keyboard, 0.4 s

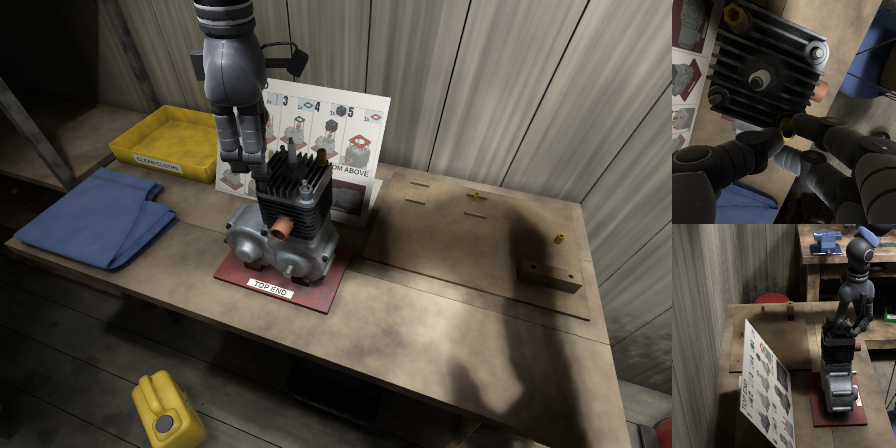R -121 300 404, -1 100 -1, -3 -1 -100, 0, tips 0 -11 176, 15 15 178, -15 2 174. Base. Camera 606, 0 74 68, 100 0 0

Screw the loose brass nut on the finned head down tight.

> d3 w3 e36 thumb 0 -11 5 index 0 12 5 middle 0 3 1
